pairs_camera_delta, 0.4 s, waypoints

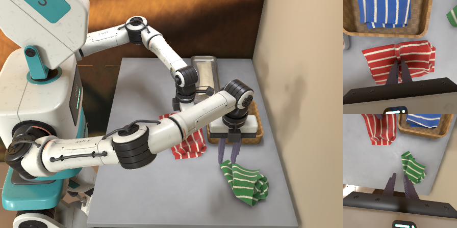R 171 138 1030, 0 73 68, 100 0 0, 27. L 49 64 1281, -1 73 69, 17 68 -71, 11. Base. Camera 938, 0 -73 -68

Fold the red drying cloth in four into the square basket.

R: position x=+0 y=+0 z=+0 | L: position x=-2 y=-3 z=+0 rotation rx=-0.1 ry=+0.7 rz=+0.5 grip=-5 | base forward=+0 left=+0 turn_left=+0.0
